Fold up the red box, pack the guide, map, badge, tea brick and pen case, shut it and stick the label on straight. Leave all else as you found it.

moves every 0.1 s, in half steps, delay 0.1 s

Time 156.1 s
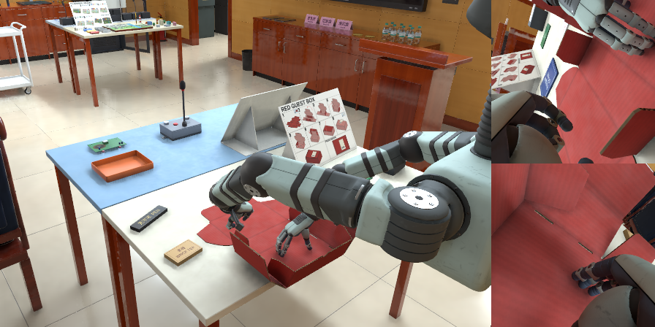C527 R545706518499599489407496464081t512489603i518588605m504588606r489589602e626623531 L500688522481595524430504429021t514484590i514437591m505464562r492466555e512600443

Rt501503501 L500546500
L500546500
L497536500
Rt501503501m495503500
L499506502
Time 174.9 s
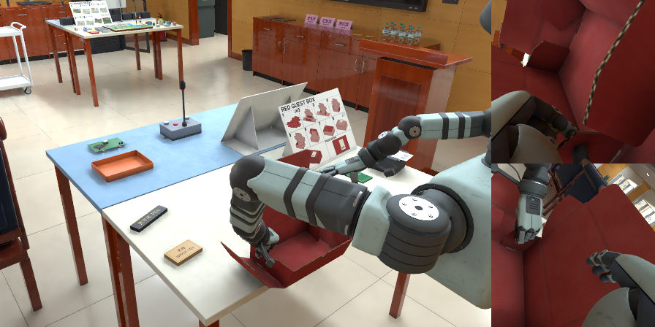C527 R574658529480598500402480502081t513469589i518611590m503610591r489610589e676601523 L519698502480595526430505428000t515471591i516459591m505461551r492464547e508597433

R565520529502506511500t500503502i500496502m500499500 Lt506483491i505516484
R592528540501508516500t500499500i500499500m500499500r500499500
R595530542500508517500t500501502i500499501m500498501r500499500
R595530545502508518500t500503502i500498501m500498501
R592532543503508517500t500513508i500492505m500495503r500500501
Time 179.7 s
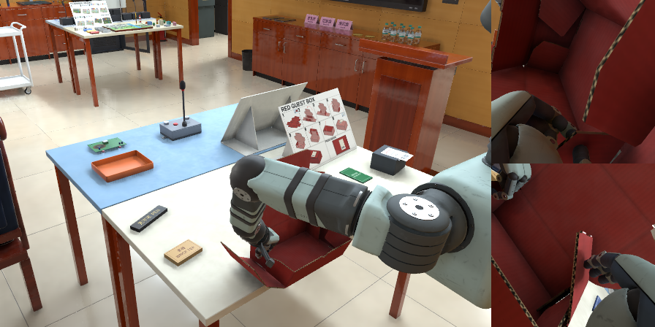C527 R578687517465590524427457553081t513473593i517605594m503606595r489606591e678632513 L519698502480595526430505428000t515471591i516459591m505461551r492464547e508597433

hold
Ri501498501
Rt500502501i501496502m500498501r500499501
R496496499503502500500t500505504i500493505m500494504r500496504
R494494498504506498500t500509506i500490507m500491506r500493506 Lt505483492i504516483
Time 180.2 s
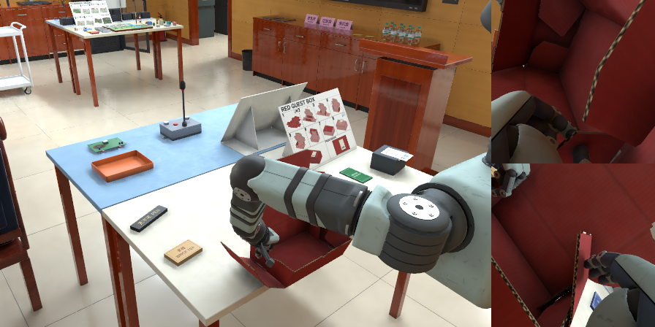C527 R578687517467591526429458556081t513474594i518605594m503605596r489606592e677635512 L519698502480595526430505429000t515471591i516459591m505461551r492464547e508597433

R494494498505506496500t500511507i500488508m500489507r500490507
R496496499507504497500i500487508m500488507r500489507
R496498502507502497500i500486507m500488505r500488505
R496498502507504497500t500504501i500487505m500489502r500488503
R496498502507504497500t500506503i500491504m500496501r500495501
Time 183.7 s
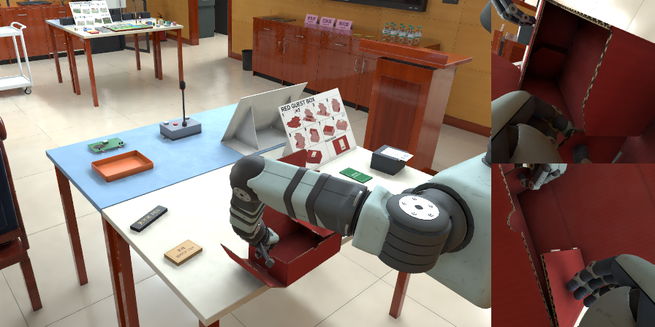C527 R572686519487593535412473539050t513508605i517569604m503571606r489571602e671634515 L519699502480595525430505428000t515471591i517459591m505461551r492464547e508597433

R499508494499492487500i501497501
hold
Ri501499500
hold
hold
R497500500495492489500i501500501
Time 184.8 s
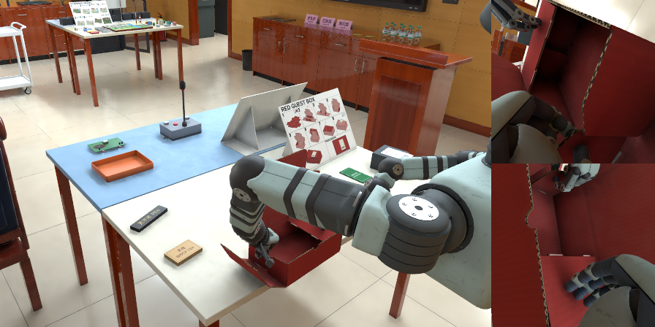C527 R572685520507597525403500526050t513508605i518569606m503571606r489571602e661631518 L519699502480595525430505428000t515471591i516459591m505462551r492464547e508597433

R499496509485474472500i500502499
R499496509486470478500i500502499
R498496510487468484500
R498500510488466486500i500501500
R498500510489466492500
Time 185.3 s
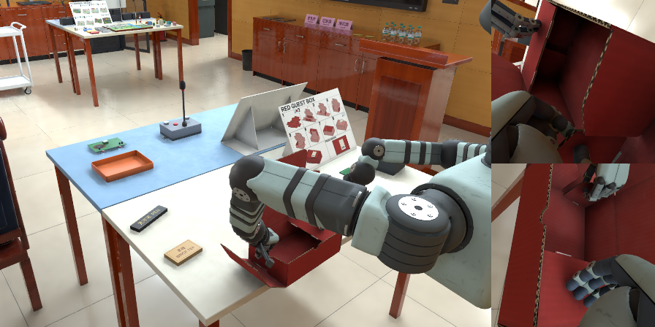C527 R571684522521596517402521500051t513508605i518571605m503571606r489571602e651624521 L519699502480595525430505428000t515471591i516459591m505462551r492464547e508597433

R498502510490464498500
R498504510488464504500
R498504510487466508500m500501499e496502499
R499506509486468512500e500508497
R499508509484470516500
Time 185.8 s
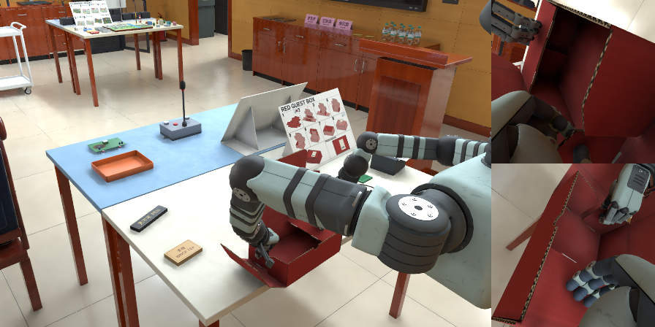C527 R570685525515598512407518467050t513508605i518570605m503570605r489571602e649621521 L519699502480595526430505428000t515471591i516459591m505462551r492464547e508597433

R499508509483472520500
R499510509482474522500
R500512510482476522500m500500501
R500516510481476523500
R500524507482480522500
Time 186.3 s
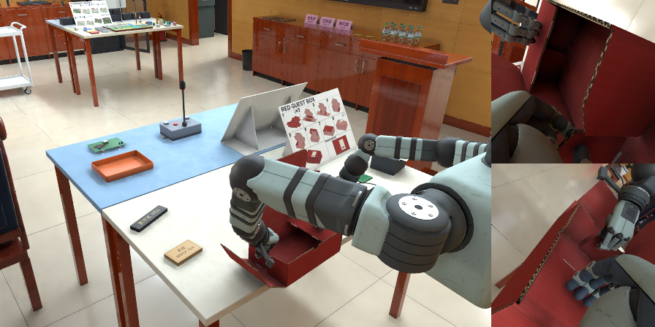C527 R569687527495600497417495444050t513508605i518571605m503570604r489571602e649622521 L519699502480595525430505428000t515471591i516459591m505462551r492464547e508597433

R499530504483484520500m500501501
R503536502489488512500
R505538503499494502500i500499500e472498495
R506540502509498491500e482494497
R509538504513500485500e482492497
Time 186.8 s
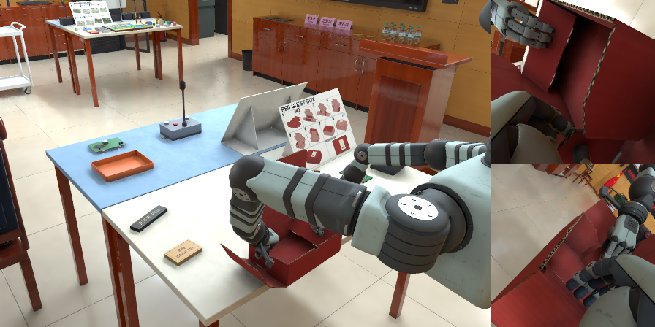C527 R569695528485598487426481436051t513508605i518571605m503572605r489571602e642623519 L519699502480595526430505428000t515471591i516459591m505462551r492464547e508597433

R511534505519502479500e483490500
R510528507524502473500e478482499
R509520504521500478500e477482501
R504508501511500488500e484490498
R504502501m500498500
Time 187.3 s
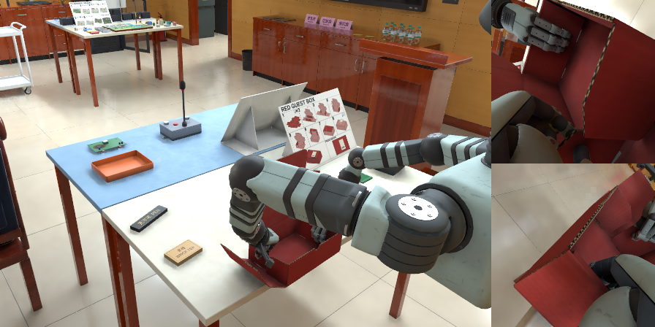C527 R572702530503600503424504435051t513508605i518571605m503572606r489571602e638620520 L519699502480595525430505428000t515471591i516459591m505462551r492464547e508597433

hold
hold
hold
hold
R501500498490500510500m500498500
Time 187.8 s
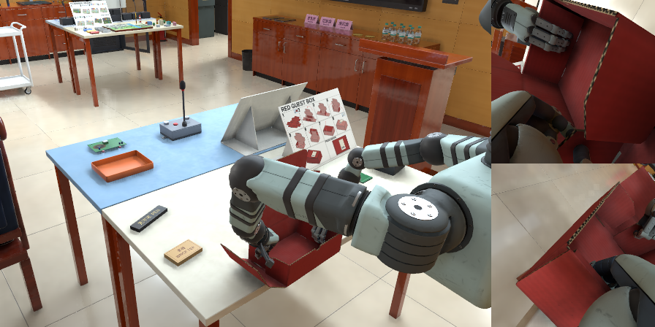C527 R572702530504600503424505435051t513508605i518571605m503571606r489571602e638619520 L519699502480595525430505428000t515471591i516459591m505462551r492464547e508597433

R502500501481498521500i500498501
R503500502476498527500
R503500500477498526500m500497499e499514494
R503500500486500517500i500498500
hold
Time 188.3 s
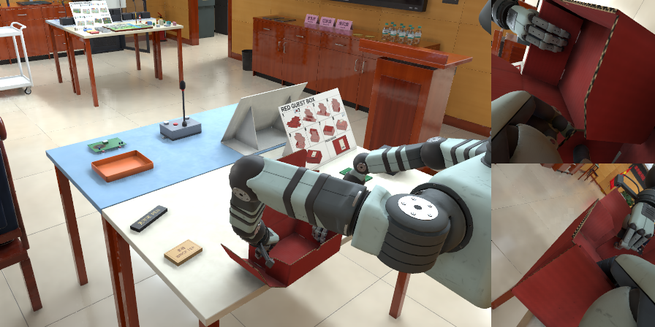C527 R571702530486598487426481435050t513508605i518571606m503571605r489571602e639622519 L519699502480595525430505428000t515471591i516459591m505462551r492464547e508597433

Ri500499499
hold
Ri500502499m500499500r500498500
Rt500503499i500502500m500500501r500495500
Rm500500501
Rt500503500m500499500r501500500
Rt500505500r500501500
Rm500500499
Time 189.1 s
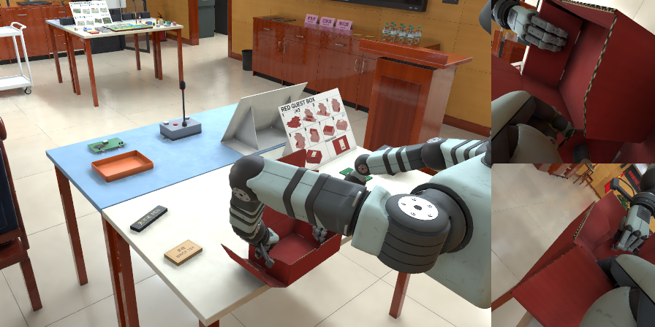C527 R571702530484598486426479436048t513510604i518572605m503571606r489569602e639623519 L519699502480595525430505428000t515471591i516459591m505462551r492464547e508597433

Rt500504500
Rt500504500
Rt500504500
hold
Rt500503500m500499500
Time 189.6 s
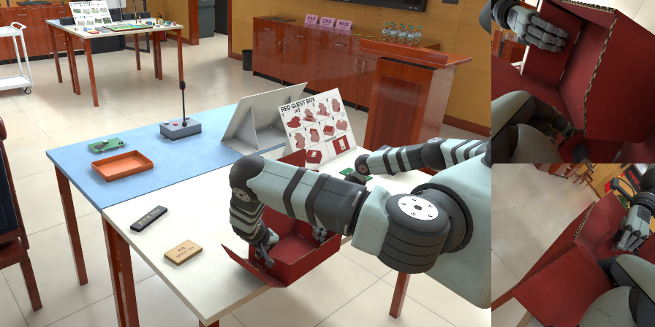C527 R571702530484598486426479436043t513516605i518572605m503572605r489571602e639623519 L519699502480595525430505428000t515471591i516459591m505462551r492464547e508597433

Rt500503500m500499500
Rm500499500 Lt504483492
Rt500503500m500499500
Rt500503500m500499500
hold
Rt499503500m500499500
Rt499503500
hold
Rt500503500m500499500
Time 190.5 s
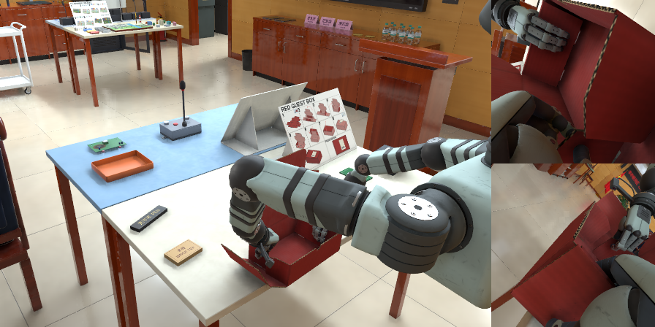C527 R571702530484598486426479436036t513523605i518572605m503572605r489571602e639623519 L519699502480595525430505428000t515471591i516459591m505462551r492464547e508597433

hold
hold
Rt500500499i500498500
Rt501504498i500496500m500498500
Rt501509497i500493500m500496500r500498500
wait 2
Rt500507498m500497499r500498500
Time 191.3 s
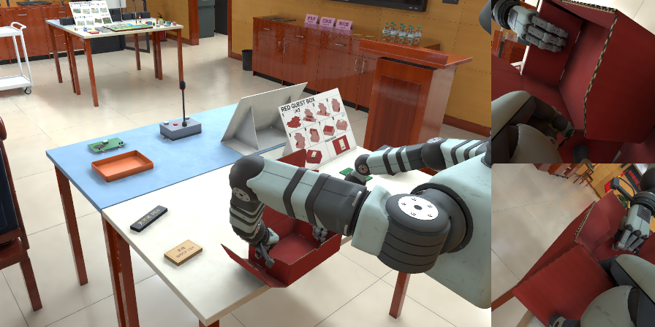C527 R571702530485598486426479436029t513527603i518569605m503570605r489570602e639623519 L519699502480595525430505428000t515471591i516459591m505462551r492464547e508597433

Rt500507498i500496499
hold
Rr500498500
hold
Rt501509497i500496500m500498500r500498500
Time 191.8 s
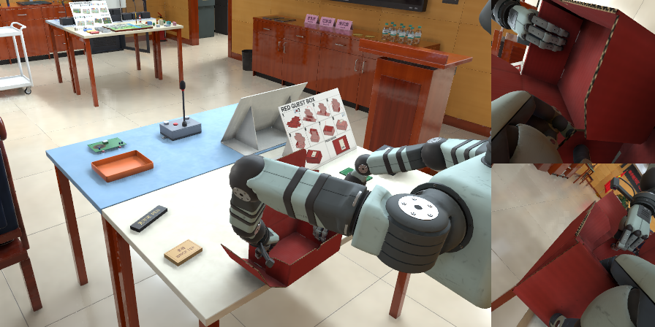C527 R571702530485598486426479436026t513528603i518567605m503568605r489568602e640623519 L519699502480595525430505428000t515471591i516459591m505462551r492464547e508597433

Rt501514495i500493500m500496500r500497499
Rt501515495
Rt501514495i499493499m500496499r500497499
Rt501514495i499492499
Rm500496499
hold
R500498497499500502500t501515495
R501498498497500505500
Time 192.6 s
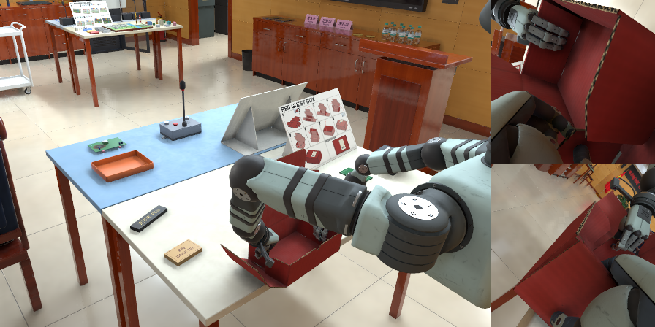C527 R571702530485598486426479436022t513530603i517565605m503566604r489566602e639623519 L519699502480595525430505428000t515471591i516459591m505462551r492464547e508597433

R501498498493500510500 Lt503483492i505516482
R501498498489500512500
R501498498489500512500
R501498498489500512500
R501498498488500514500
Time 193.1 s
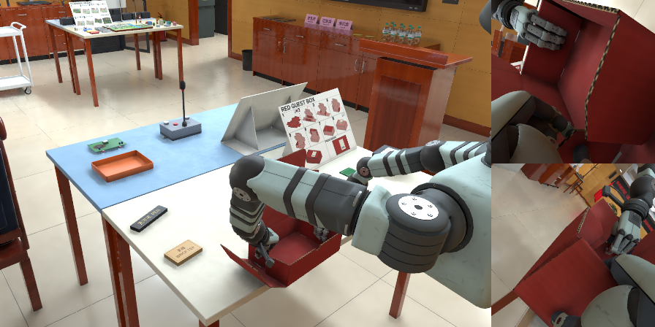C527 R571702530478595480428470437022t513531603i517565605m503566605r489566602e639625518 L519699502480595525430505428000t515471591i516459591m505462551r492464547e508597433

R502498497488500514500
R502496497489500512500
hold
R504498498
R504498498497502505500
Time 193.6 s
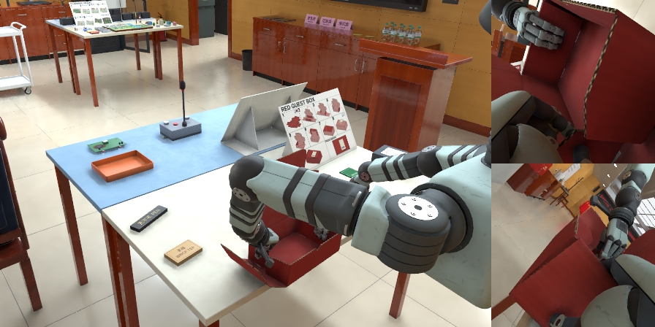C527 R571702530470592473431460440023t513528604i517563605m503564604r489565601e636627516 L519699502480595525430505428000t515471591i516459591m505462551r492464547e508597433

hold
R503498495497500505500
Rt500516494i500495499m500499500
R503498495498500503500t500513496i500496499r500499500
R502496497502500497500t500504499i500499500m500499500e508494506
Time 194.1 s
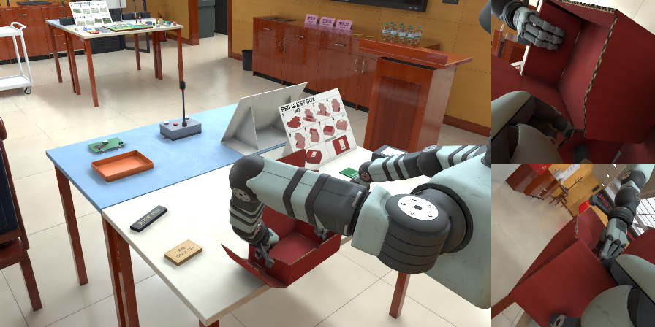C527 R571702531470592473431460440023t512528604i517563605m503564604r489565601e637628516 L519699502480595525430505428000t515471591i516459591m505462551r492464547e508597433

R500492497507498493500t501500500i500501500m500500499r500501500e512482511
R497488498510498490500t500499500m500501500
R497488498511498488500t500499500i500501500r500502500
R497490498514500488500t500499500i500501500m500501500
R498492499515500486500t500498500i500503500m500503500r500503500
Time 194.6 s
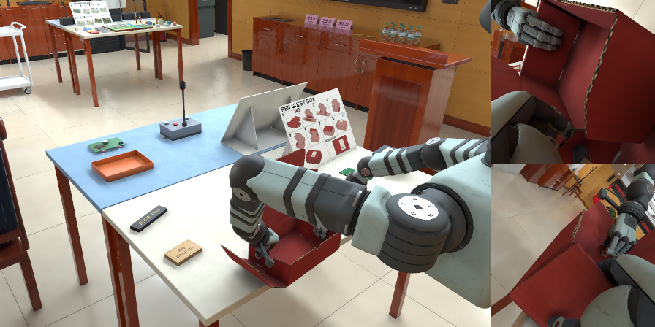C527 R571700531479596481428472436028t513526604i517565605m503566605r489566602e639623519 L519699502480595525430505428000t515471591i516459591m505462551r492464547e508597433

R498494499513500485500t500492500i500505500m500506500r500505500
R500498497513500485500t500487499i500505500m500506500
R500500497513500485500t500489500i500504501m500506501
R501500496513500485500t500494500m500503501
R499500494515500486500m500500501r500501501
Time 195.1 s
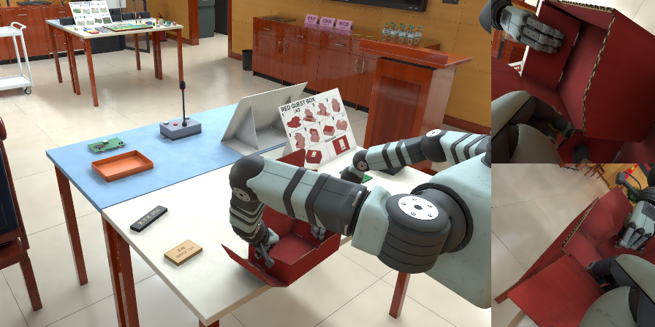C527 R570700531492599493426489434047t512514604i517573605m503574605r489572602e639617520 L519699502480595525430505428000t515471591i516459591m505462551r492464547e508597433

R498498496514500488500m500497500
R500498497509500491500
Ri500498499m500497499
Rr500499500
Ri501498499m500497500r500498500
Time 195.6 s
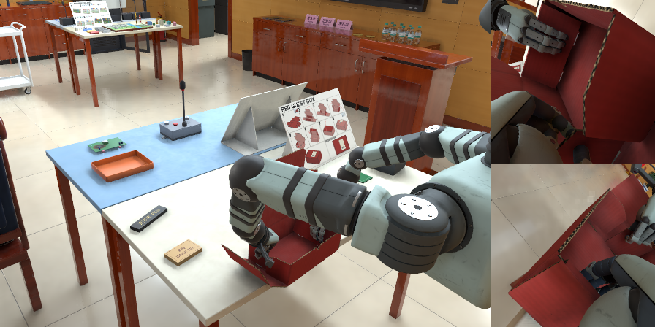C527 R570700531500600500425500434047t512513604i517572605m503572605r489573602e637614521 L519699502480595525430505428000t515471591i516459591m505462551r492464547e508597433

Rr500497500
Ri500498500m500497500
hold
hold
Rt500502500i500496500m500499500r500497500
Rt500504500i500494500m501500500r500495500
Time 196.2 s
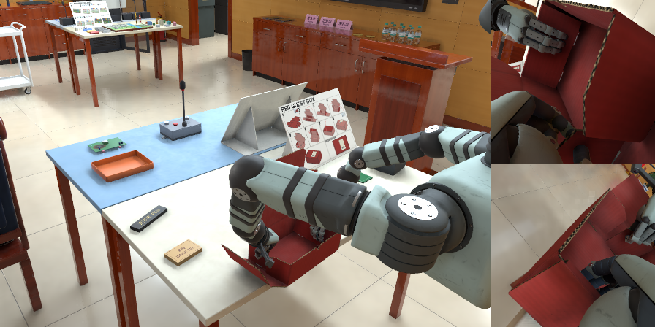C527 R570700531500600500425500433045t512513604i518571605m503571605r489570603e637614521 L519699502480595525430505428000t515471591i516459591m505462551r492464547e508597433

Ri500499500m501500500r500498500
Rt500504500m500501500r500501500
Rt500503500
Rt500503500m499500500
Rt500503500
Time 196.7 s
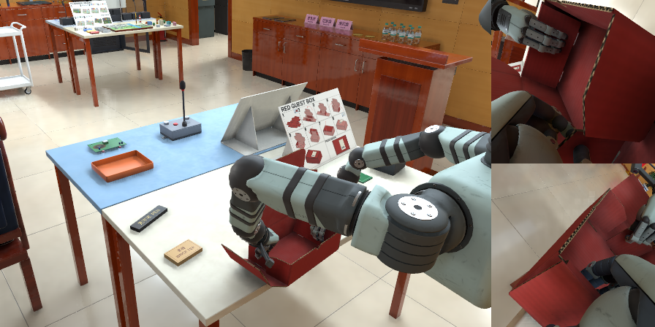C527 R570700531500600500425500434040t513518605i518570605m504571605r489570603e637614521 L519699502480595525430505428000t515471591i516459591m505462551r492464547e508597433

Rt500503500
Rt500503500
Rt500503500
Rt500503500
Rt500503500
Rt500503500
hold
Rt500503500 Lt502483491
Rt500503499i500496501m500498500
Rt501514495i500490499m500495499r501498499
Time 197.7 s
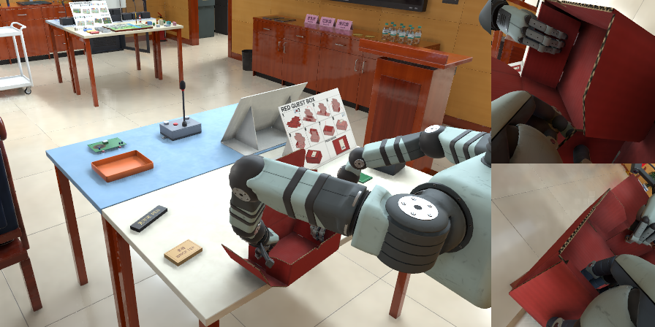C527 R570700531500600500425500434034t513525605i518570605m503571605r489570603e637614521 L519699502480595525430505428000t515471591i516459591m505462551r492464547e508597433

Rt502523490i500484498m500492499r501496499
Rt503524489i499484497m500492498r500496499
Rt502522491i499487498m500493499r500496500
Rt502519492i499486497r500496500
hold
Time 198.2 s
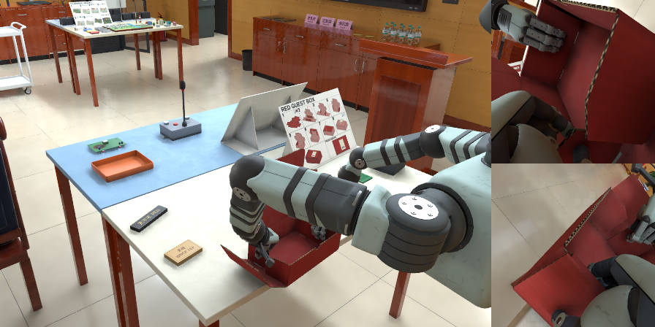C527 R571700531500600500425500434020t513532602i517564605m503565604r490566602e637614521 L519699502480595525430504428000t515471591i516459591m505462551r492464547e508597433

Rt502521491i500485497m501494499r500497500
Rr500497500 Lt501491496i503510492m500500501
Lt501500500i500501500
Lt500501500i500499500
hold
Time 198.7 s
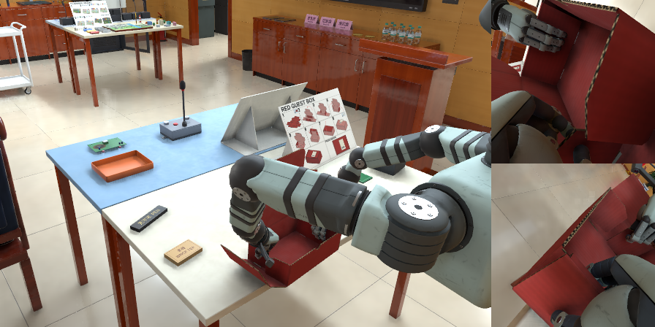C527 R571700531500600500425500434019t513532603i518562605m504564604r490564602e637614521 L519699502480595525430505428000t515471591i516459591m505461551r492464547e508597433

Rr500497499 Lt500501500i500499500
Lt500501500i499498501
Ri499485497m500494499 Lt500505500i499495500r500500501
Lt500509499i499488500m500502506r500501504
Lt499512498i498486500m500503507
